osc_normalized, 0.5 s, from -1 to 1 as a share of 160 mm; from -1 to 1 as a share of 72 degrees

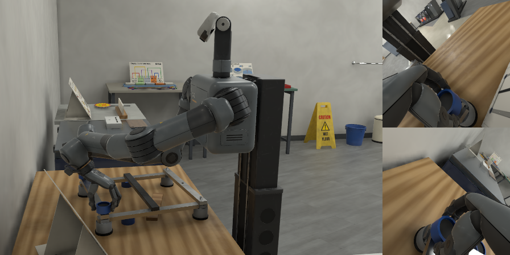R 524 -382 98, -4 2 -100, 3 -100 -2, 48, tips 16 14 124, 26 78 125, 6 79 125, -15 72 121. L 466 -5 99, 0 1 -100, 98 -21 -1, 49, tips 17 -13 124, 26 -78 125, 6 -78 125, -15 -71 121. Base. Camera 546 1445 712, -25 -94 -22, -97 25 3

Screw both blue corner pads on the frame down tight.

[0.002, -0.003, 0.004, 0.023, -0.013, 0.699, -0.24, 0.007, -0.038, 0.000, 0.007, 0.037, 0.000, 0.000, 0.027, 0.000, -0.008, 0.066, 0.000, 0.003, 0.001, 0.003, -0.001, -0.014, 0.815, -0.22, 0.000, 0.016, 0.000, 0.007, -0.037, 0.001, 0.000, -0.035, 0.001, -0.008, -0.073, 0.000, 0.000, 0.000, 0.000]
